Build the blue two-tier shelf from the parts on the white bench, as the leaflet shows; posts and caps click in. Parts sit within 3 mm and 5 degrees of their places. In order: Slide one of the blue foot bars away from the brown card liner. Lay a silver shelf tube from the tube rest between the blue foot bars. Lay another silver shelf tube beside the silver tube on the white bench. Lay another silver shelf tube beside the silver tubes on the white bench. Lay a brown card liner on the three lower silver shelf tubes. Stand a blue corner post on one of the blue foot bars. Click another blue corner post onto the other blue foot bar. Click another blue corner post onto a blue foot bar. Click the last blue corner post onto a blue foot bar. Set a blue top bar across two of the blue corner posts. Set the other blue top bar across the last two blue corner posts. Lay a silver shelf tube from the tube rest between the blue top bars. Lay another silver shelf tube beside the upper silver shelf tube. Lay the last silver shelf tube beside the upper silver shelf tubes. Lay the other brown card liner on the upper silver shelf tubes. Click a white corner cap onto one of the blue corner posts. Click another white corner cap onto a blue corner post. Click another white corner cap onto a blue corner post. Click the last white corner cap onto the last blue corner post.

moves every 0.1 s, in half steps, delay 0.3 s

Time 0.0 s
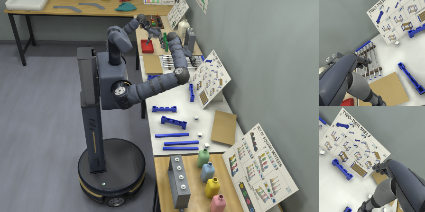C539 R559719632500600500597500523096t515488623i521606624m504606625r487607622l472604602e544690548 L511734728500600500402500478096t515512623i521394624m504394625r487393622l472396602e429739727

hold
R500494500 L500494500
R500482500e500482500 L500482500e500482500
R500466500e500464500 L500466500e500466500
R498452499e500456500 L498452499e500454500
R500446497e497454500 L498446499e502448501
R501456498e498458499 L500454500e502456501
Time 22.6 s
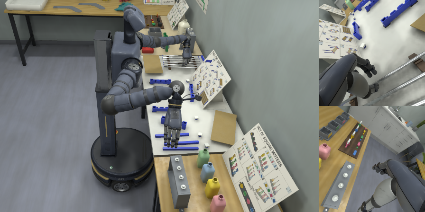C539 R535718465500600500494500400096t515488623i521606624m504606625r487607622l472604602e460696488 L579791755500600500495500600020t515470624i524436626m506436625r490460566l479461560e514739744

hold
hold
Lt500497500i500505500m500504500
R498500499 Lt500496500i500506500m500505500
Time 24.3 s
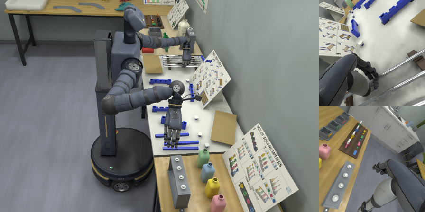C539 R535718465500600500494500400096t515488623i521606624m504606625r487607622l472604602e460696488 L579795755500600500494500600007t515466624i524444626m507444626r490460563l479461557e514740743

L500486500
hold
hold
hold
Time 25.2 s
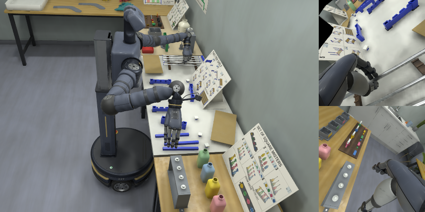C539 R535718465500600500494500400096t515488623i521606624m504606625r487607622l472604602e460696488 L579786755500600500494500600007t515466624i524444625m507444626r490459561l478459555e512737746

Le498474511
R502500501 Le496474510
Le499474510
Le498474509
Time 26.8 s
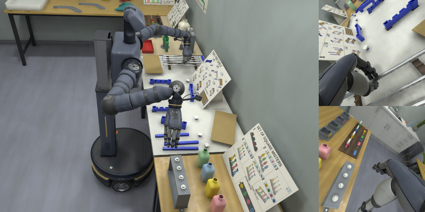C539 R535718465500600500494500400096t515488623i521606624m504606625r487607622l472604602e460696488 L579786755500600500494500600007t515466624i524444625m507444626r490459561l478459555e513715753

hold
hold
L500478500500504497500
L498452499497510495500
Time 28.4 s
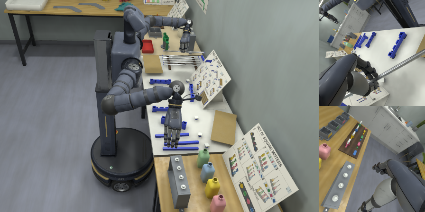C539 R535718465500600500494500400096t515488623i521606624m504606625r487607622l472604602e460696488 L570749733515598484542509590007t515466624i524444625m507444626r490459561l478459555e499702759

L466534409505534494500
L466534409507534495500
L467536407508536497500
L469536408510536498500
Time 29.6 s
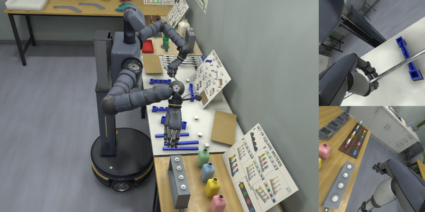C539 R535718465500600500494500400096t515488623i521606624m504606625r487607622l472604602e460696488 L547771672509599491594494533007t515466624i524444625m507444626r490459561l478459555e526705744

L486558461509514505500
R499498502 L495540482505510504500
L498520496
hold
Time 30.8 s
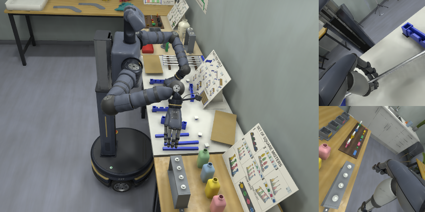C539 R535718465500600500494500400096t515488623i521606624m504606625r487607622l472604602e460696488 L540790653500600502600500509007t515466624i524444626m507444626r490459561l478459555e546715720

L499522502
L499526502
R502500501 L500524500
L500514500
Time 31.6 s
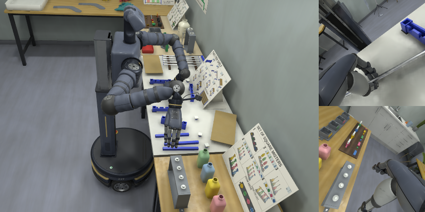C539 R535719465500600500494500400096t515488623i521606624m504606625r487607622l472604602e460696488 L540797652500600506600500509007t515466624i524444626m507444626r490459561l478459555e546719717

Lt500497499
Lt500499500i500501500m500501500
R500498500 Lt500501500i500499500m500499500
Lt500502500i500498500m500498500
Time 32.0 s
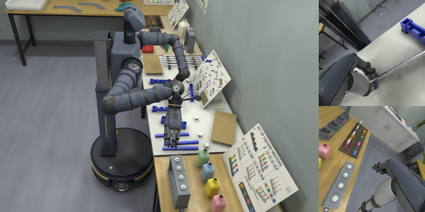C539 R535719465500600500494500400096t515488623i521606624m504606625r487607622l472604602e460696488 L540797652500600506600499509007t515466624i524444626m507444626r490459561l478459555e546719717

Lt500503500i500496500m500496500
Lt500504500i500495500m500495500
Lt500503500i500493500m500494500r500500502l500500501
Lt500501500m500496500r500501503l501501503
Lt500499500i500498500
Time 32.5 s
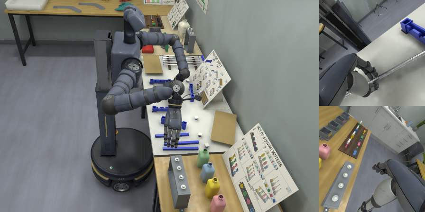C539 R535718465500600500494500400096t515488623i521606624m504606625r487607622l472604602e460696488 L540797652500600506600499509013t515469625i524441626m507441626r490459561l478459555e546719717

Lr500500502l500501503
L500496500r500500502
L500478500i500500499l500500501e503484500
L500456503m500501499e501472508
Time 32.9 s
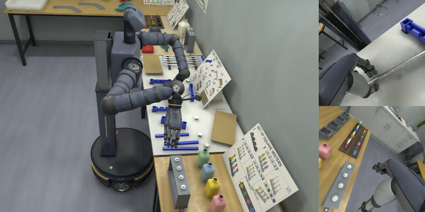C539 R535718465500600500494500400096t515488623i521606624m504606625r487607622l472604602e460696488 L540797652500600506600499509020t515470625i524436626m507436626r490460564l479461558e546719717

L504436514500492500500e492460527
L510422531501482498500e479454548
R500498503 L518428556503476497500e464456565
L525444578503472497500e451464574
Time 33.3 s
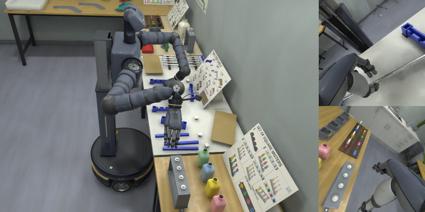C539 R535718465500600500494500400096t515488623i521606624m504606625r487607622l472604602e460696488 L540790653500600506599499510018t515470625i524436625m507436625r490460566l479461559e547716718

L531458589503470497500e441470579
R500500500 L533470593503468497500m500499500e435480574
L532480594503466497500e435488565
R498500499 L533484593504464495500e434488557
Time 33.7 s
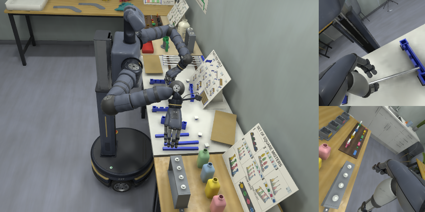C539 R535718465500600501494500400096t515488623i521606624m504606625r487607622l472604602e460696488 L545776666501600508596496529018t515470625i524436625m507437625r490460566l479461559e539706731

Re500504500 L533488593504464495500e441490546
L533490590504466495500e443496540
L531492589504466495500e451498531
R502500501 L528496589504464495500e451498529
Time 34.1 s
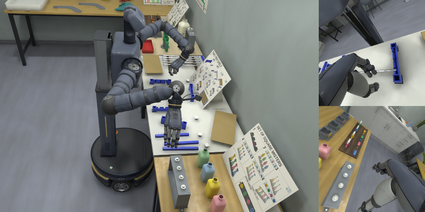C539 R535719465500600501494500400096t515488623i521606624m504606625r487607622l472604602e460696488 L552771687502599510584493553019t515470625i524436625m507436625r490460566l479461559e524702746

L530496587504464495500
L531496586504466495500
R498500499 L531500586504466495500
L532502587504464495500
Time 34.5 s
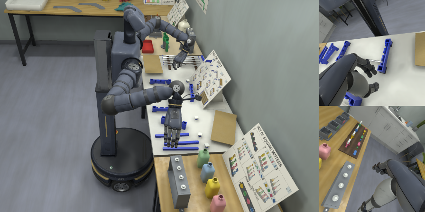C539 R535718465500600500494500400096t515488623i521606624m504606625r487607622l472604602e460696488 L559770707502599513566489574019t515470625i524436625m507436625r490460566l479461559e513702754

L531504589502464494500
L531506592502466494500e486498504
R502500501 L532510594504466495500e496498502
R500500500 L534512594504466495500e504504498
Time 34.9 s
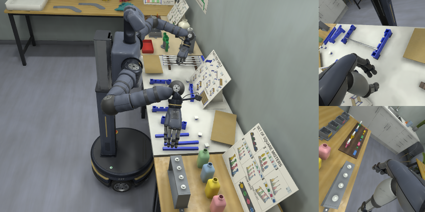C539 R535718465500600500494500400096t515488623i521606624m504606625r487607622l472604602e460696488 L566770727501599515544486589019t515470625i524436625m507436625r490460566l479461559e506703757

L534522594504468495500e515508495
L533532590504468495500
L528546578504472495500
L522558562504478495500
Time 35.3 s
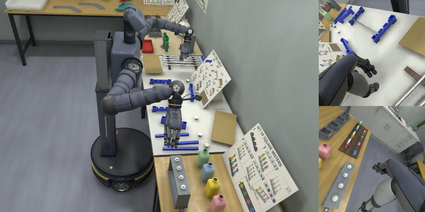C539 R535718465500600500494500400096t515488623i521606624m504606625r487607622l472604602e460696488 L573772748500599517518483597019t515470625i524436625m507436625r490460566l479461559e505703757

L514554536503484497500
L507542514501490498500
L503522503501496498500
hold
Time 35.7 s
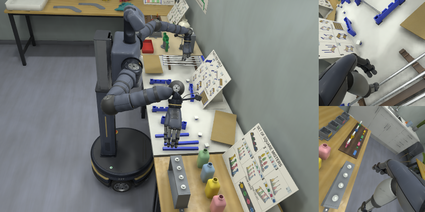C539 R535718465500600500494500400096t515488623i521606624m504606625r487607622l472604602e460696488 L578783764499598519498481598019t515470625i524436625m507436625r490460566l479461559e511708754

hold
hold
L500516500
L500532500
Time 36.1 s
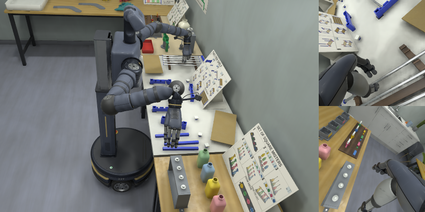C539 R535718465500600500494500400096t515488623i521606624m504606625r487607622l472604602e460696488 L579787765499598519495481598019t515470625i524436625m507436625r490460566l479461559e513711753

L498540499
L498542499
L498536499
L500524500
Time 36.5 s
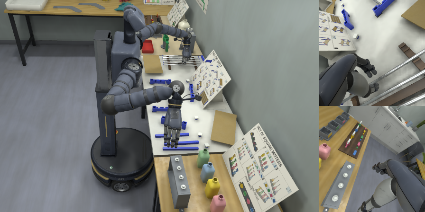C539 R535718465500600500494500400096t515488623i521606624m504606625r487607622l472604602e460696488 L579790765499598519495480598019t515470625i524436625m507436625r490460566l479461559e514712752

L500512500
L500504500
hold
Lt500495499i500504500m500503500
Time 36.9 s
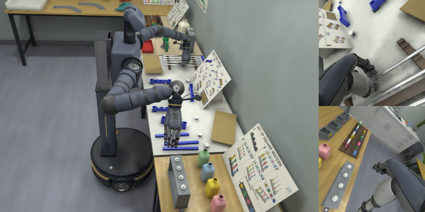C539 R535718465500600500494500400096t515488623i521606624m504606625r487607622l472604602e460696488 L578798765499598519495481598019t515470625i524436625m507436625r490460566l479461559e516716751

L500500500t500494499m500504500
Lt500495500i500505500m500504500e506494500
Lt500497500i500505500m500504500
Lt500502500i500505500m500504500
Li500501500m500504500
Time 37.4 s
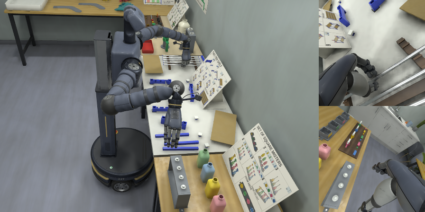C539 R535718465500600500494500400096t515488623i521606624m504606625r487607622l472604602e460696488 L578798765499598519495480598013t515466624i524439625m507438625r490460566l479461559e516717751

Li499499500m500505500
Lm500505500
Lt500498500i500502500m499500500
Lt501495499i500504499m499500499r500500498l500500498
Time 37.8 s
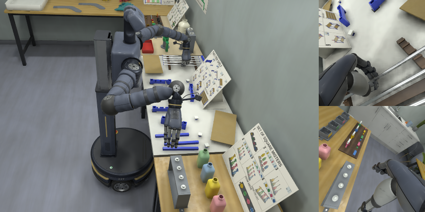C539 R535718465500600500494500400096t515488623i521606624m504606625r487607622l472604602e460696488 L578798765499598520495480598009t515467624i524443626m507442625r490460566l479461559e516716751

R502500501 L499498502500498500500r500500497
L499486502t500495499m500503499l500500497
L500470500r500500497
L500456500m500503499r500499498l501499498
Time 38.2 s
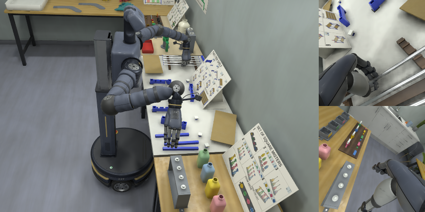C539 R535718465500600500494500400096t515488623i521606624m504606625r487607622l472604602e460696488 L578798764499598519495480598008t515467624i524444625m506444626r490460565l479461559e516716751

R498500499 L500450500
L501458498
L500472500
L500486500
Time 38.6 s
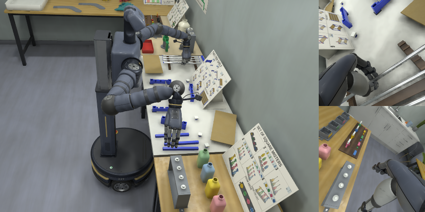C539 R535718465500600500494500400096t515488623i521606624m504606625r487607622l472604602e460696488 L578792765499598520495480598007t515467624i524444625m506444626r490459562l479460556e514713752

hold
hold
L497478497499506502500
L492456491499510502500
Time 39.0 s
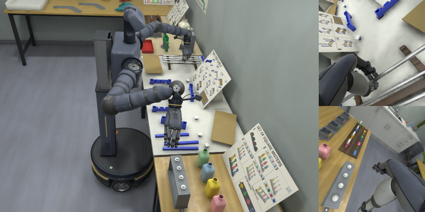C539 R535718465500600500494500400096t515488623i521606624m504606625r487607622l472604602e460696488 L578786765499598519494480598007t515467624i524444625m506444625r491459561l479460555e512710754

L480438477497516500500
L465432461496520502500e456468523
L450444442496524505500e448474523
Re499496502 L442462427496528505500e447484520
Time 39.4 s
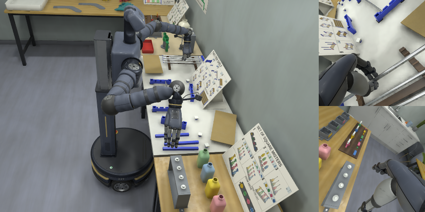C539 R535718465500600500494500400096t515488623i521606624m504606625r487607622l472604602e460696488 L578781764499598519499481598007t515467624i524444625m506444625r491459561l479460555e511708754

L440478420495530503500e451492516
R500500500 L439488415493532505500
L441496413493534505500
L443500413493536505500
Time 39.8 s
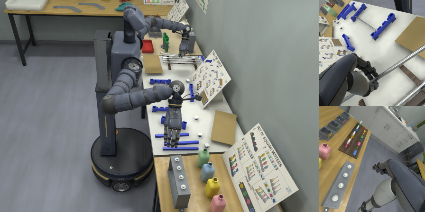C539 R535718465500600500494500400096t515488623i521606624m504606625r487607622l472604602e460696488 L568769752501599517517483597007t515467624i524444625m506444625r491459561l479460555e500703759

L446504413493536505500
L451506414493536505500
L453508414495536503500
L458510412495536503500
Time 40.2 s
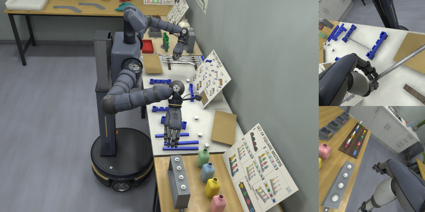C539 R535718465500600500494500400096t515488623i521606624m504606625r487607622l472604602e460696488 L555768733502599512542488590007t515467624i524444625m506444625r491459561l479460555e493703761

L459510413495534503500e533496489
Re501506498 L462510413495534503500e544494483
L463510412495536503500
L466510411496536505500
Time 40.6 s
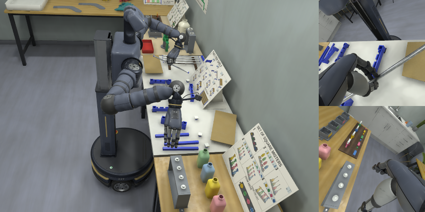C539 R535718465500600500494500400096t515488623i521606624m504606625r487607622l472604602e460696488 L546769716503600509563491578007t515467624i524444625m506444625r491459561l479460555e495704761

L469512408496536505500
L470514407495536503500e582506458
L473514404496534502500e589504445
L477518399496534502500e594508433
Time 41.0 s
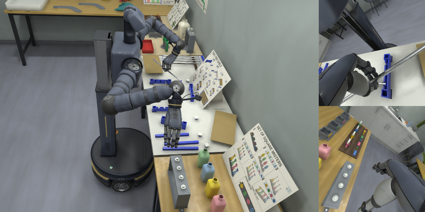C539 R535718465500600500494500400096t515488623i521606624m504606625r487607622l472604602e460696488 L537771693502600505583495555007t515467624i524444625m506444625r491459561l479460555e507703756

L482524399496534502500e594516420
L490530403496532502500e586528411
L498546418497528503500e572534412
L505558437497522503500
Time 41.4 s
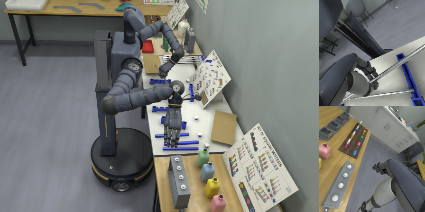C539 R535718465500600500494500400096t515488623i521606624m504606625r487607622l472604602e460696488 L531774675502600502594498534007t515467624i524444625m506444625r491459561l479460555e527705744

L505554467497516500500
L502540489498510499500
L501520498
L500506500498502499500
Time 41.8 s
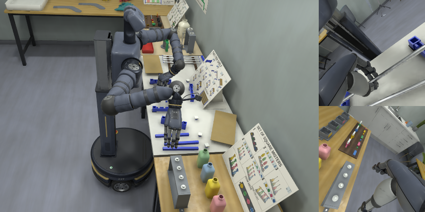C539 R535719465500600500494500400096t515488623i521606624m504606625r487607622l472604602e460697488 L530785653499600500600501509007t515467624i524444625m506444625r491459561l479460555e543712725

hold
hold
L502512501
L500526503
